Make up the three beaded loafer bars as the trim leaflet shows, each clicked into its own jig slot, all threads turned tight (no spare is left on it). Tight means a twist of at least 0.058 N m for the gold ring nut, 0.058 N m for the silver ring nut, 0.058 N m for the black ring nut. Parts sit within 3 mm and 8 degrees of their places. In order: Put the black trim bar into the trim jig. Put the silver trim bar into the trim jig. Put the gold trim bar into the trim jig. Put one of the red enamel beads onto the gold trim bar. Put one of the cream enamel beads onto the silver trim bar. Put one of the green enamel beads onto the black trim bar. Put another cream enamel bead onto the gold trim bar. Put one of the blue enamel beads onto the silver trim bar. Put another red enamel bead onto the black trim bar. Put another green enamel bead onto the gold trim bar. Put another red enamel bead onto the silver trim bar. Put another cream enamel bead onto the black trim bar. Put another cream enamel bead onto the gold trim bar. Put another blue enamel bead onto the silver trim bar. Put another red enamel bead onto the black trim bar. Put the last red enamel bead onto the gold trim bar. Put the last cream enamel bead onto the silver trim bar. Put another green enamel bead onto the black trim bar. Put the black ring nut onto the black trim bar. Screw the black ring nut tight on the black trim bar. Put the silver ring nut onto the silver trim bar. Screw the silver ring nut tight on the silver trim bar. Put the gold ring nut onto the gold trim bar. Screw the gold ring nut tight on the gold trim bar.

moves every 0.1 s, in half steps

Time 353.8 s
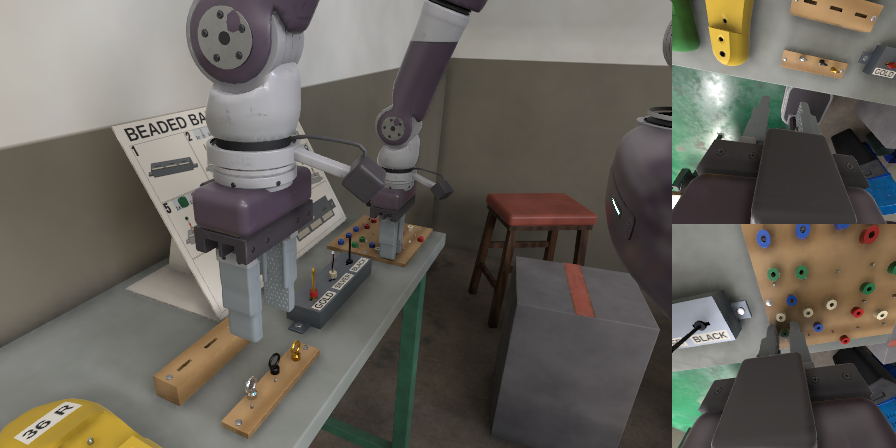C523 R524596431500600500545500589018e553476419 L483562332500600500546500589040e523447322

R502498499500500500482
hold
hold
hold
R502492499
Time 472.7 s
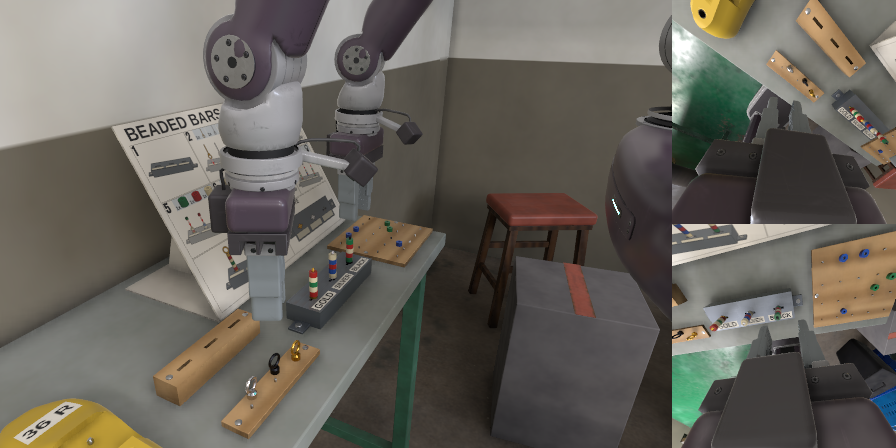C523 R508569418499600500545500589040e553462407 L483568344500600500491500600020e521451329

R543436556 L499550557503422501500
R554450571 L500558546503420501500
R561464579 L501562531503422501500
R564476582 L502560518503426501500
R567488586501502497500 L501550508503434501500
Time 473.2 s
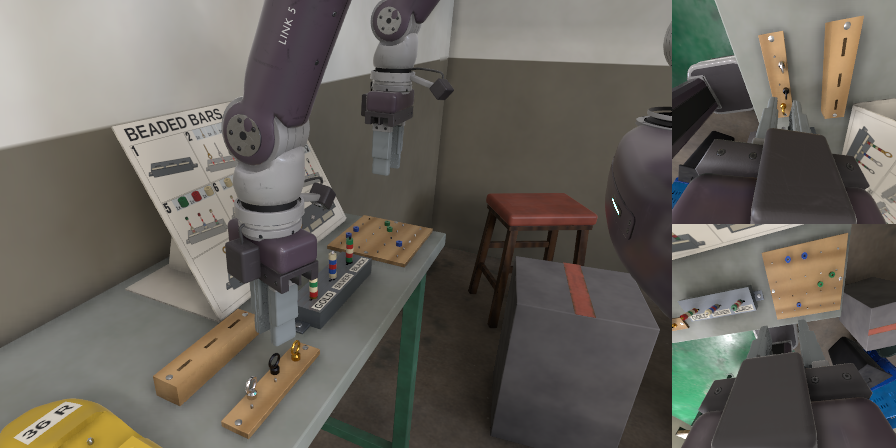C523 R522558438499600499545501589040e566451416 L482584354500600500427500568020e514464339

R567494584 L501534504503444501500
R563498581 L502520499503460501500
R557504572 L502508499500476500500
R542512554 L502502499500488500500
R527518533
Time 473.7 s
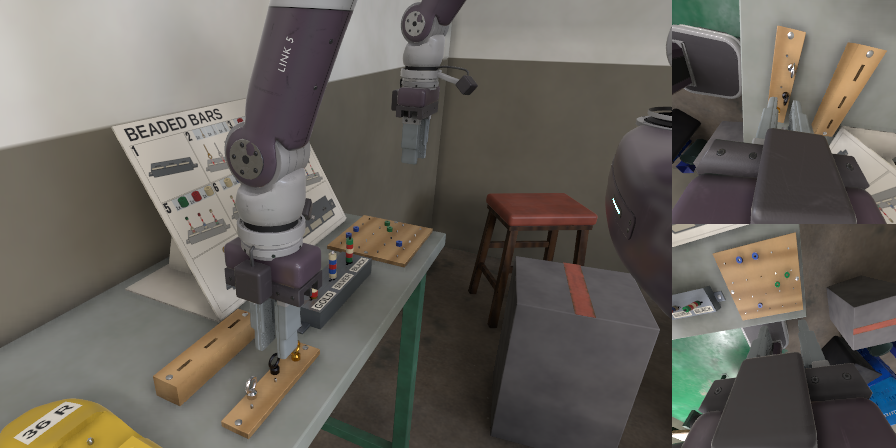C523 R536560456500600499546501589040e573450427 L482588354500600500411500545020e512469340

R513516515
R506508505
R502502499
hold
hold
hold
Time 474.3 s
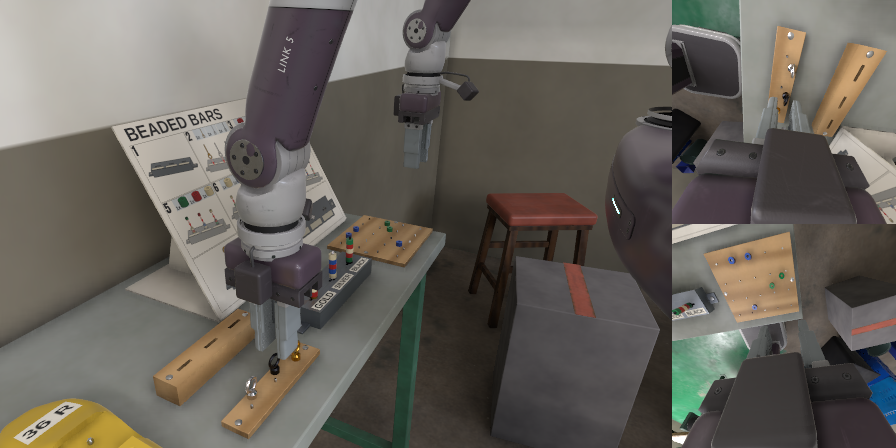C523 R537562458500600500546500589040e573452428 L482588354500600500411500546020e512469340

hold
hold
R501498497
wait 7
L498508501500508500500
L494518502500514500500
L496524499500512500500
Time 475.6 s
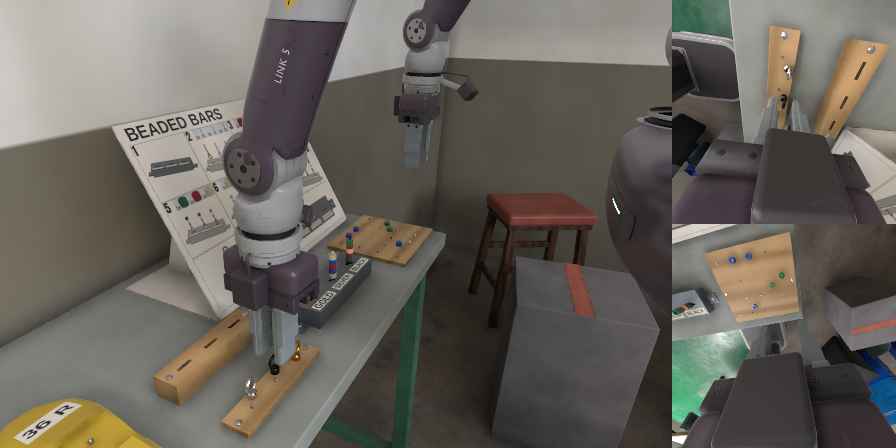C523 R537562458500600500546500589040e573452428 L481591355500600500414500551020e511471340

L499522498
L502516499
L502506499
hold
hold
hold
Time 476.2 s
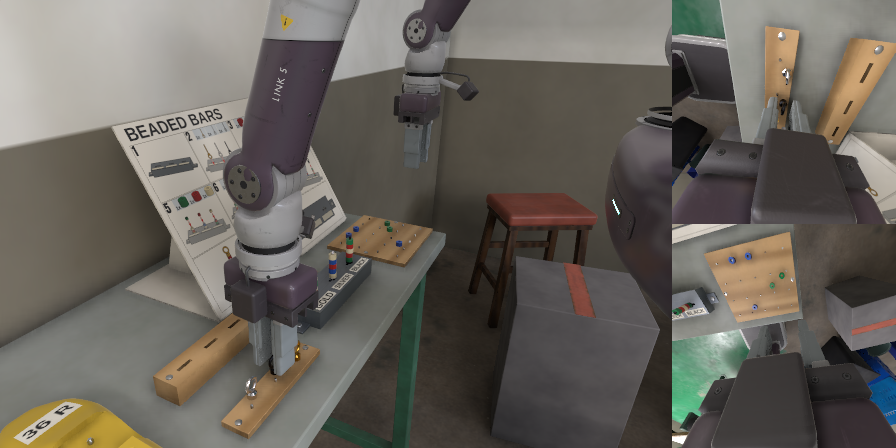C523 R537562458500600500546500589040e573452428 L481594355500600500415500552020e510474341

L502500499500502500480
hold
hold
hold
L501492497
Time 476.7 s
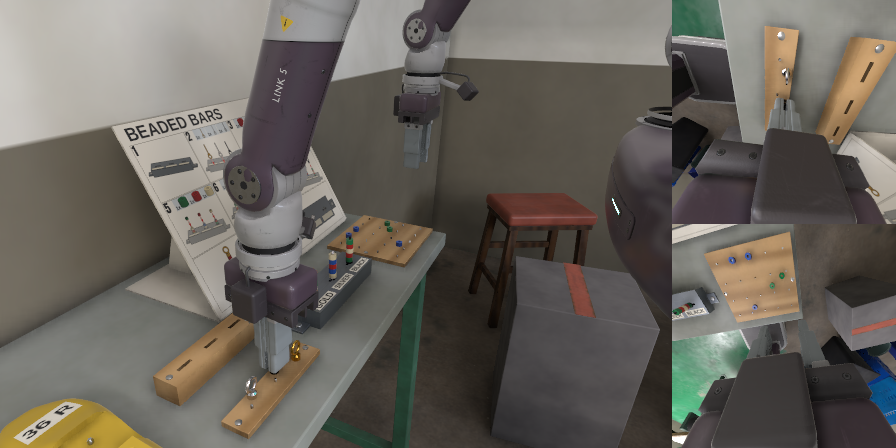C523 R537562458500600500546500589040e573452428 L481594355500600500415500553003e510474341

L501482497
L502472499
L502464499
L502456499500496500500
L502448499500490500500
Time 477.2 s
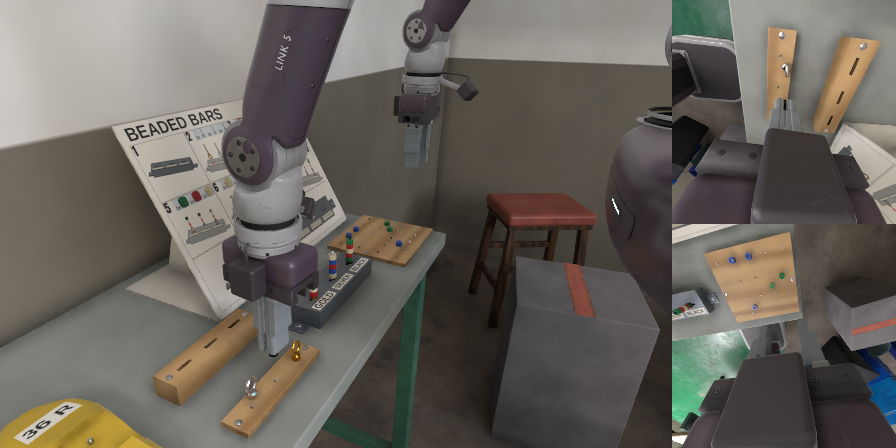C523 R537562458500600500546500589040e573452428 L482586355499600500415499552003e513468339

L503438503500484500500
L507426510500478500500
L517438534499474498500
L531470570501472497500
L538492593502470499500
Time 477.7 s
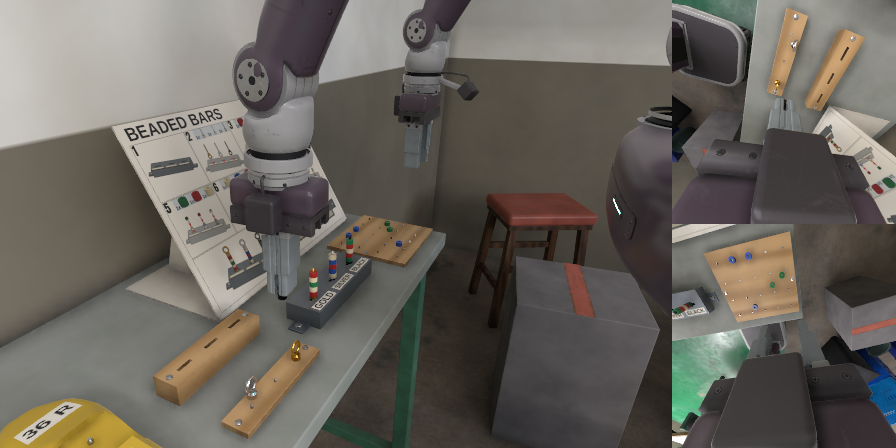C523 R537562457500600500546500589040e573452428 L485572363499600500406499533003e521457342

L540500600502468499500
L540500600502468499500
L542500600502466499500
L544502599502466499500
L542502600504466499500
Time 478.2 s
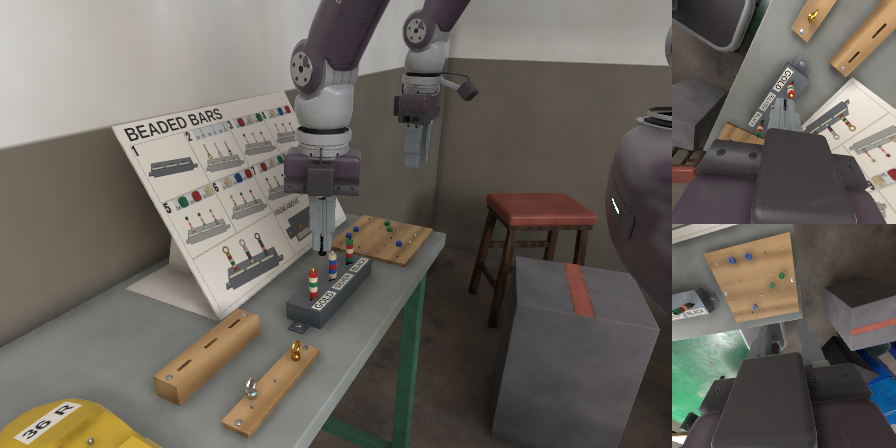C523 R537562458500600500546500589040e573452428 L495572391499600499400499502003e528462357

L541504596504468499500
L537504589502470499500
L531506572503474501500
L523508553503478501500
L514508531502482499500
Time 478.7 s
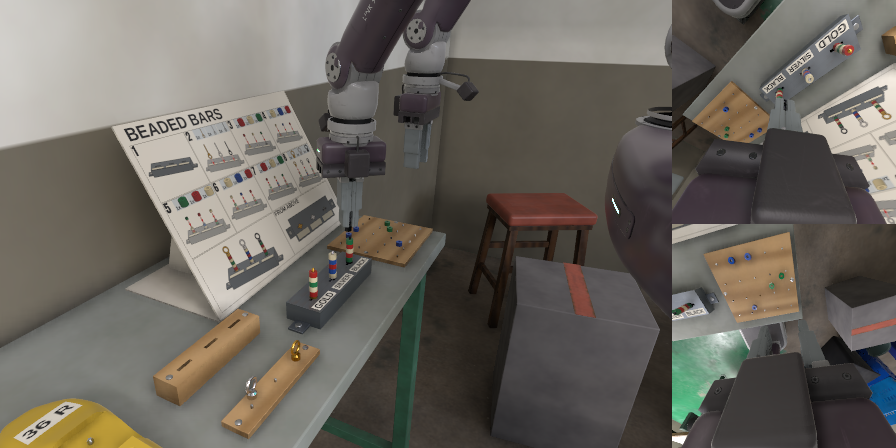C523 R537562458500600500546500589040e573452428 L504574412499600499403499475003e534470369

L506508511502488499500
L500504500502494499500
hold
hold
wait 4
L501498496
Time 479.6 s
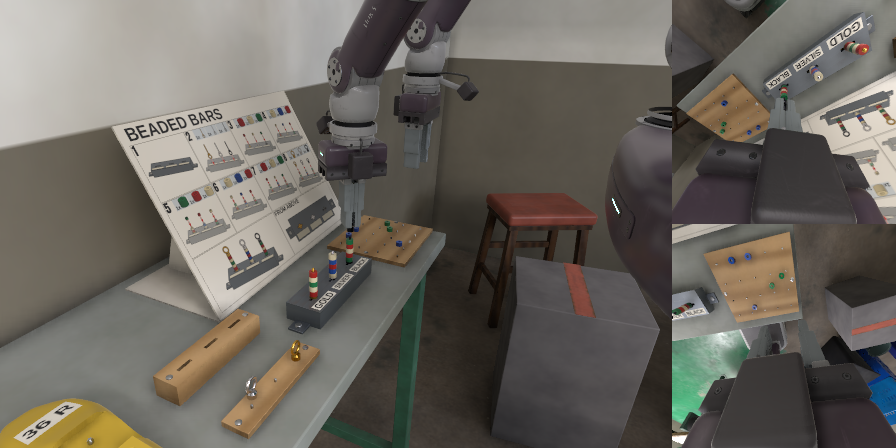C523 R537562458500600500546500589040e573452428 L505575414500600500405500470003e533472370

hold
hold
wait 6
L501502497
L499506498
L499508498
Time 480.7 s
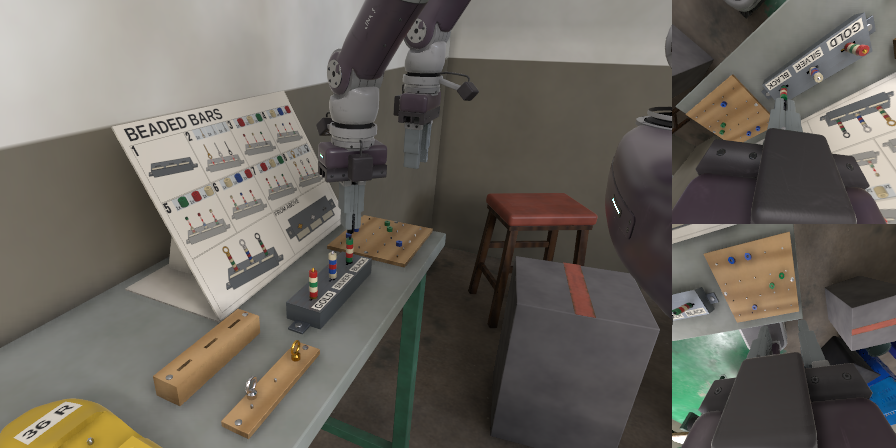C523 R537562458500600500546500589040e573452428 L504576414500600500405500470003e533472370

L501506497
L501504497
L501504497
L501504497
L501504497
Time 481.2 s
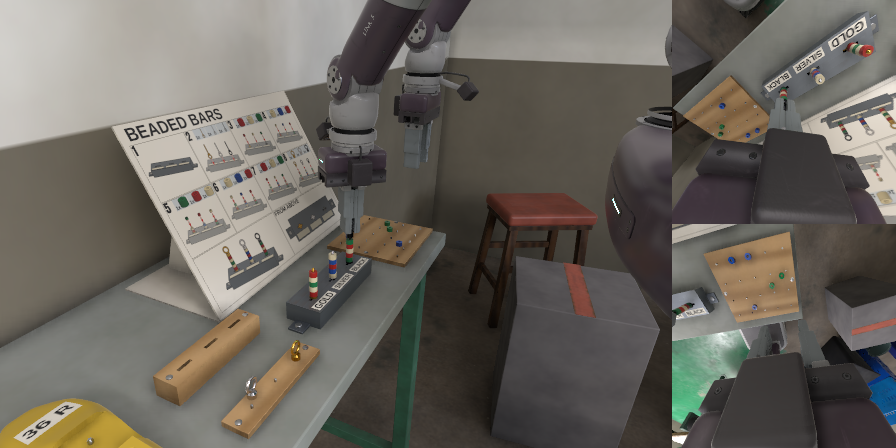C523 R537562458500600500546500589040e573452428 L504577414500600500405500470003e533473370

L501506497
hold
hold
L501502496500542500500
L501494496499582503500
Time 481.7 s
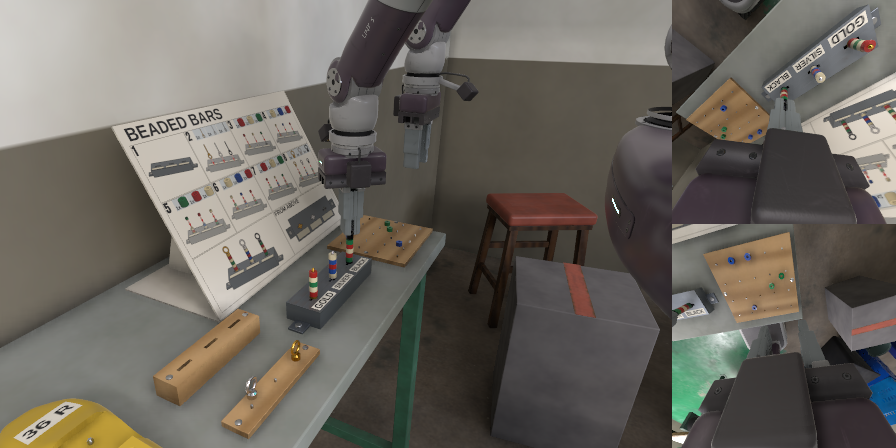C523 R537562458500600500546500589040e573452428 L505578414500600500402500482004e533474370

L501494496499596503500
L501496496500598500500
L500496494498598501500
L501496496499598503500
L501500496499596503500
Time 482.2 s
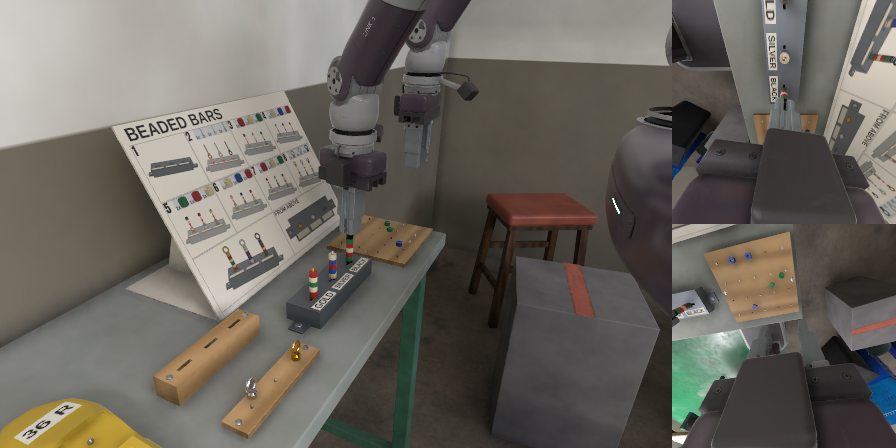C523 R537562458500600500546500589040e573452428 L505578414500600501427499568004e533473370

L499498496498598501500
L499498496498596501500
L499498498499598503500
L499498498499598503500
L499498498499596503500
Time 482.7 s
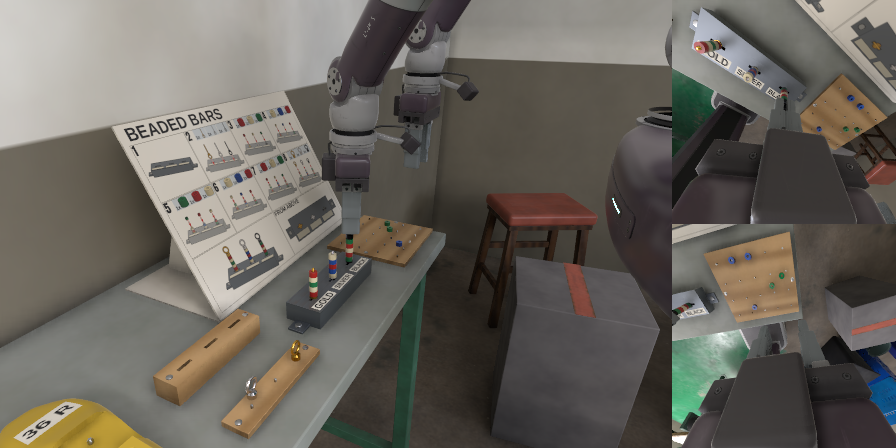C523 R537562458500600500546500589040e573452428 L505578414500600500512500599003e533474370

L499498498501596502500
L499498498501592502500
L499498498501556502500
hold
L499498498501502502500
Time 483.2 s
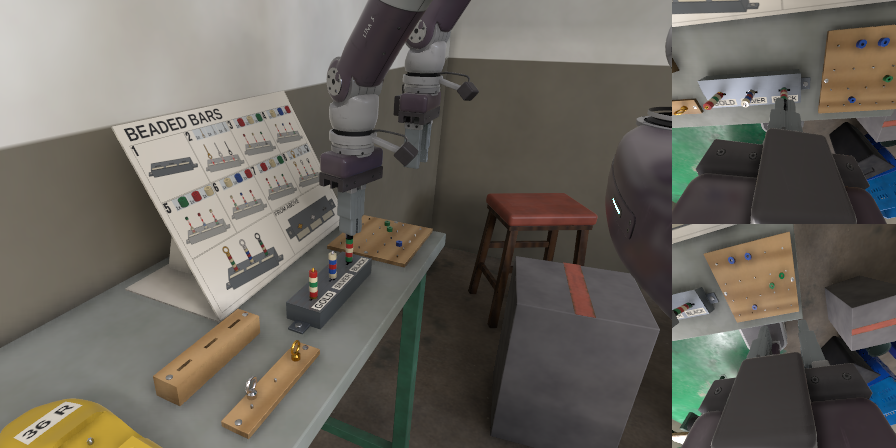C523 R537562458500600500546500589040e573452428 L505578414500600500567500574003e533474370

hold
L499498498500500500524
hold
hold
hold
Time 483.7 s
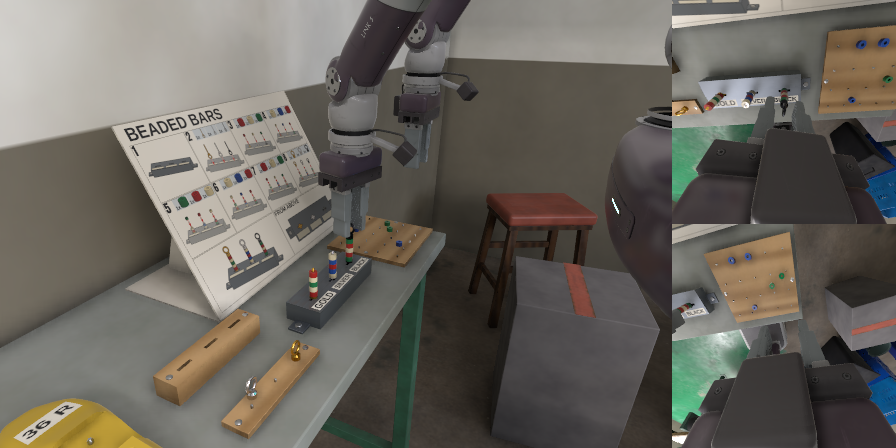C523 R537562458500600500546500589040e573452428 L504578414500600500567500574027e533474370

hold
L503496497
L501496497500494500500
L501496497500458500500
L501498497500422500500
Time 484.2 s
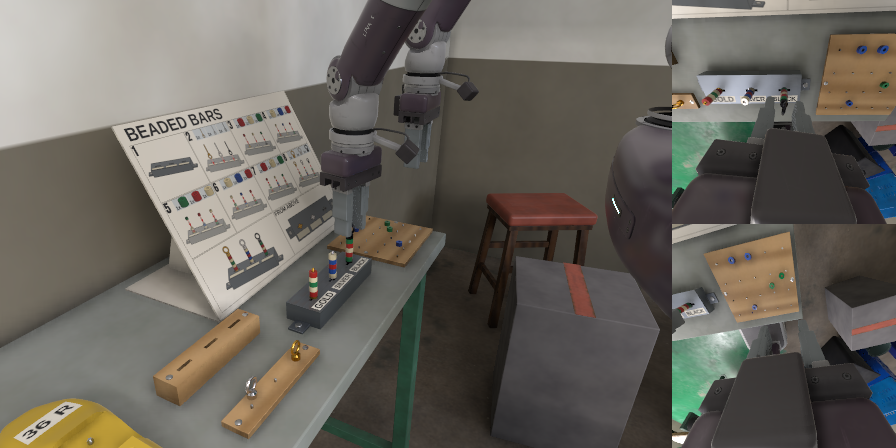C523 R537562458500600500546500589040e573452428 L505578414500600500556500583027e533473370

L501498497502406499500
L499498498502402499500
L499498496502402499500
L501498496502402499500
L501498497502402499500
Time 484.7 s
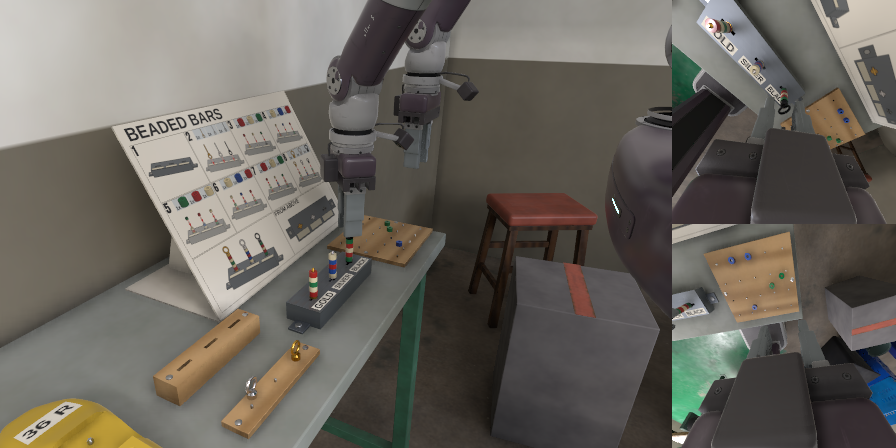C523 R537562458500600500546500589040e573452428 L504578414500600500469500595027e533473370

L501498497500402500500
L501498497500402500500
L501498497502402499500
L501498497502402499500
L501498497502402499500
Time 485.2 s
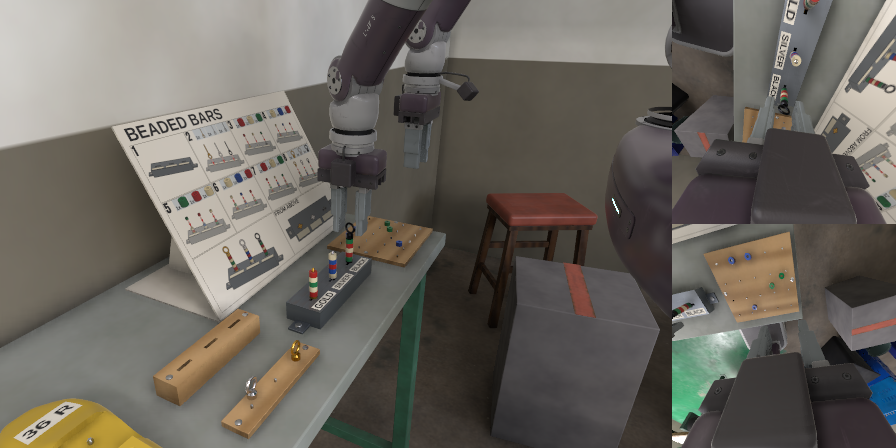C523 R537562458500600500546500589040e573452428 L505578414500600500405500531027e533473370

L499498498502402499500
L499498498502410499500
L501498497500444500500
hold
hold
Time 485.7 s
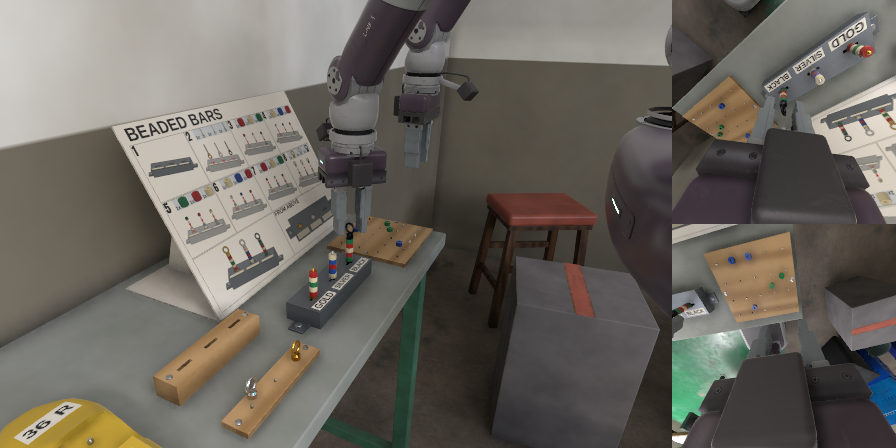C523 R537562458500600500546500589040e573452428 L504578414500600500405500469027e533473370

hold
L501498497500500500473
hold
hold
hold
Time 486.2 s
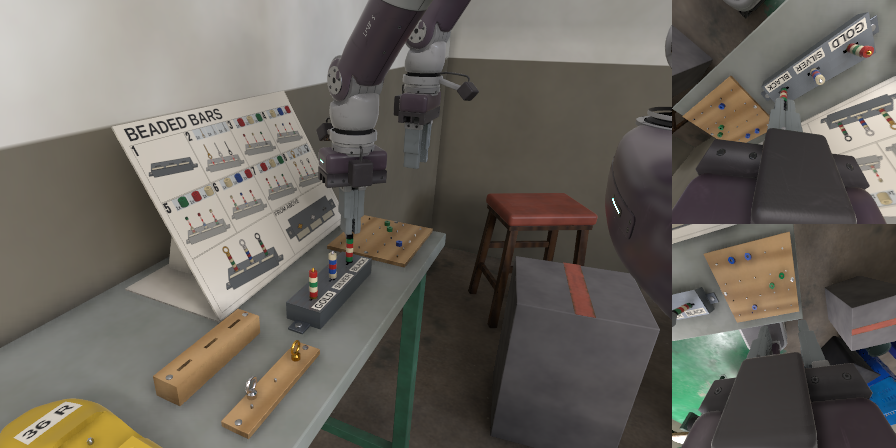C523 R537562458500600500546500589040e573452428 L505578414500600500405500469003e533474370

L499498498500524500500
L499498498500568500500
L501500497501598502500
L501500497501606502500
L501500497500608500500
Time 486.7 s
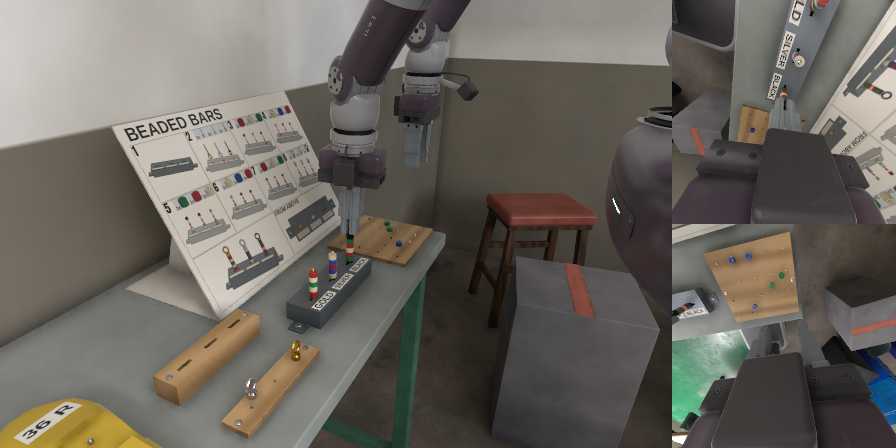C523 R537562458500600500546500589040e573452428 L505578414499600500409499542003e533473370

L499500498498608501500
L499500498498608501500
L501500497501606502500
L501500497501608502500
L501500497498608501500
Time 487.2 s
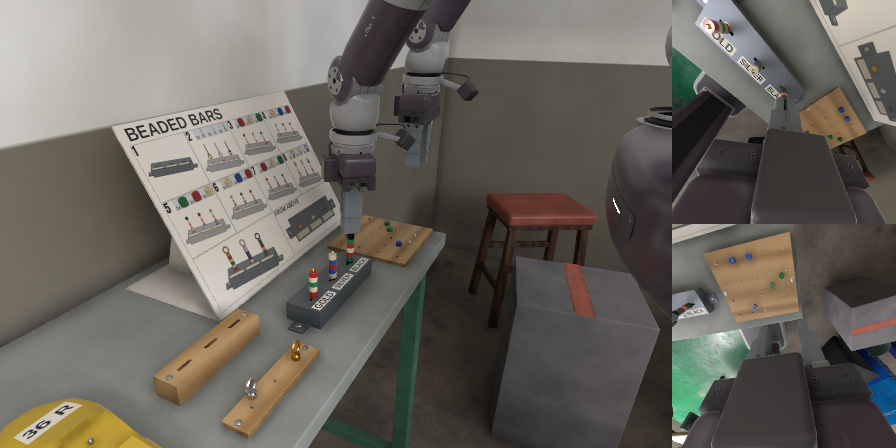C523 R537562458500600500546500589040e573452428 L505578414500600500490500599003e533473370

L499500498498608501500
L501500496499608503500
L501500496501606502500
L501500497498606501500
L499500498498608501500
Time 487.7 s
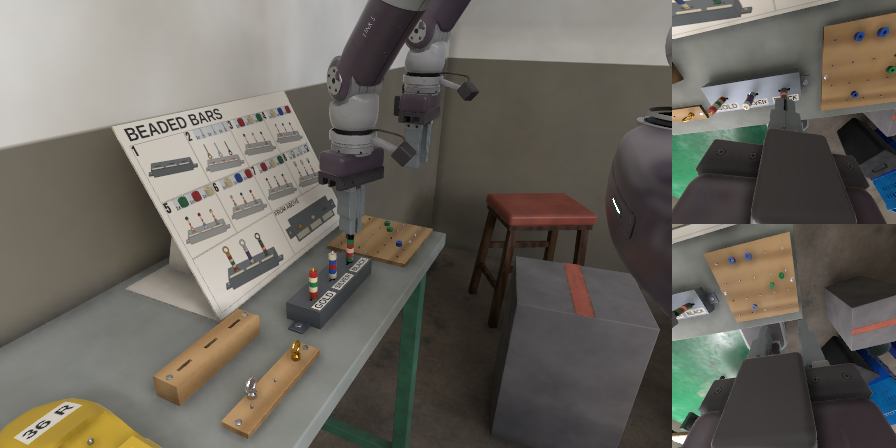C523 R537562458500600500546500589040e573452428 L505578414500600500580500560003e533474370

L501500497499608503500
L501500496501608502500
L501500496499608503500
L499500496499608503500
L499500498498608501500
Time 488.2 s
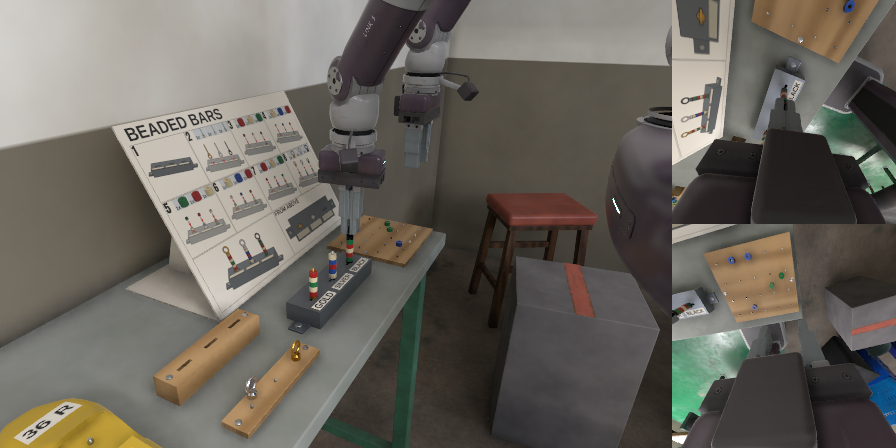C523 R537562458500600500546500589040e573452428 L505578414500600501593500463003e533474370

L501500496498608501500
L501500496499608503500
L501500496499606503500
L499500496499608503500
L499500498499608503500
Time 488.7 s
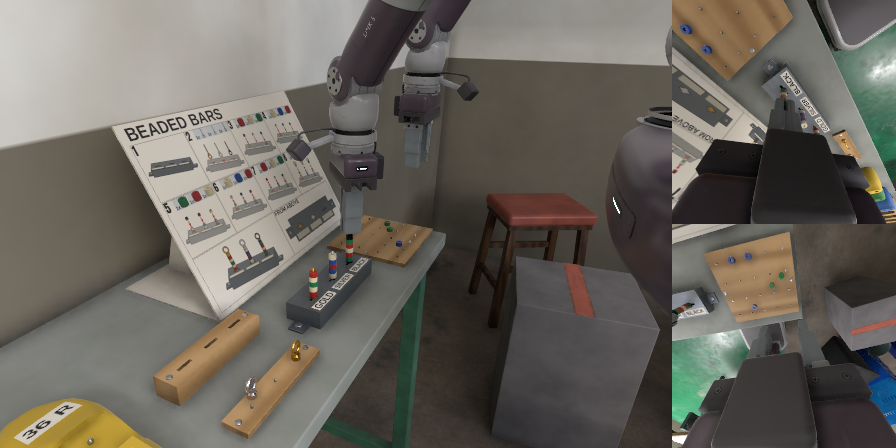C523 R537562458500600500546500589040e573452428 L505578414500600500516500401003e533474370

L499500498499608503500
L499500498501608502500
L499500498501606502500
L499500498501582502500
L499500498501540502500
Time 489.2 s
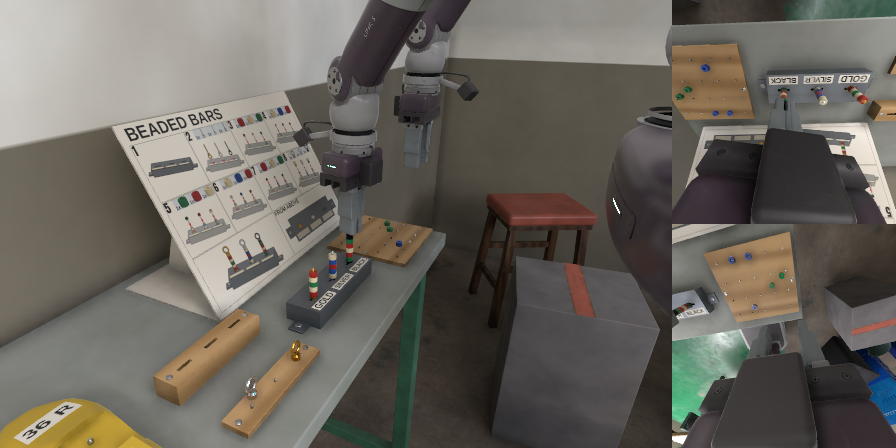C523 R537562458500600500546500589040e573452428 L505578414500600500434500425003e533474370

hold
L499500498500500500500
hold
hold
L499500498501500502524
